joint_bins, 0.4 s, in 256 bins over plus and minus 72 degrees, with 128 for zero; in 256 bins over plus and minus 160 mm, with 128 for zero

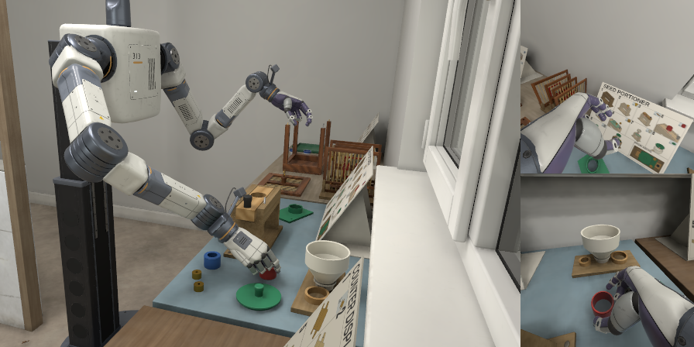R joints 50 41 -97 86 -8 -39 146, 585 -167 38, 29 51 -81, 87 -50 0, 38, tips 15 10 124, 15 82 125, 6 43 74, -9 40 66, -21 39 59. L joints 14 26 9 124 24 -83 68, 567 312 356, 50 -50 -71, -71 -71 0, 42, tips 15 -18 124, 24 -75 125, 6 -75 125, -10 -40 66, -21 -39 60. Torso joints 808. Base. Camera 819 -1155 585, -25 93 -28, 96 27 5

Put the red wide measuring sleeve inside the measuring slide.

128 127 128 127 128 128 128 82 128 131 128 128 124 128 128 128 128 128 128 128 128 128 128 128 128 128 128 128 128 128 112 128 128 128 128 128 128 128 128 128 128 128 128 128 128 128 128 128 128 128
